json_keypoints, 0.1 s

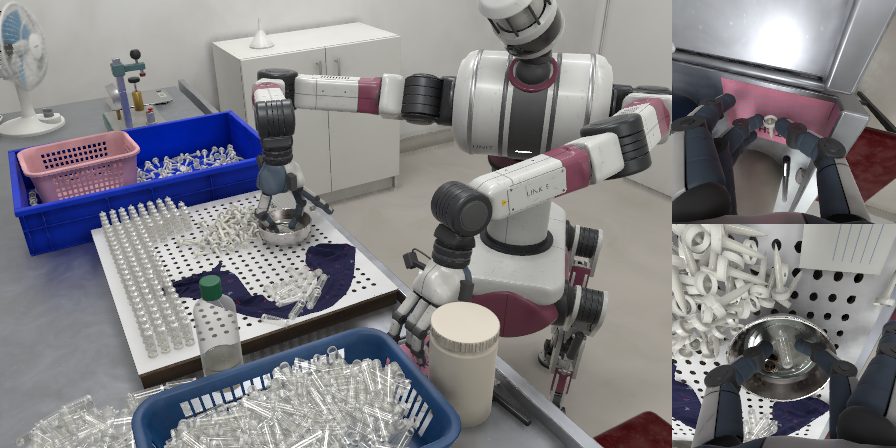R 554 -460 53, 0 0 -100, -80 60 -1, 25, tips 0 -22 145, 23 103 129, 0 20 147, -23 102 129. L 808 -95 15, 22 -11 -97, -73 64 -24, 12, tips 0 -1 140, 23 -62 147, 0 -31 147, -23 -40 147. Camera 1611 30 676, -83 -29 -48, -31 95 -4
{"right": {"points": [553.9, -459.0, 173.4, 572.2, -472.9, 53.5, 536.3, -446.2, 53.3], "thumb": [0.0, -22.2, 145.2], "index": [23.0, 102.8, 128.8], "middle": [0.0, 20.2, 146.7], "ring": [-23.0, 102.5, 129.3]}, "left": {"points": [781.7, -82.4, 130.9, 797.0, -85.1, 10.9, 820.0, -105.6, 18.5], "thumb": [0.0, -1.1, 139.7], "index": [23.0, -62.0, 146.8], "middle": [0.0, -30.6, 147.3], "ring": [-23.0, -40.3, 146.9]}}

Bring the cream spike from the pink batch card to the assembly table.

{"right": {"points": [554.7, -459.4, 170.5, 571.7, -472.5, 50.5, 537.2, -446.8, 50.5], "thumb": [0.0, -20.8, 144.6], "index": [23.0, 102.9, 128.7], "middle": [0.0, 20.8, 147.4], "ring": [-23.0, 102.4, 129.4]}, "left": {"points": [782.3, -82.8, 126.9, 797.8, -85.6, 7.0, 819.5, -104.9, 13.9], "thumb": [0.0, 6.9, 141.2], "index": [23.0, -62.1, 146.9], "middle": [0.0, -21.0, 144.9], "ring": [-23.0, -40.7, 147.0]}}
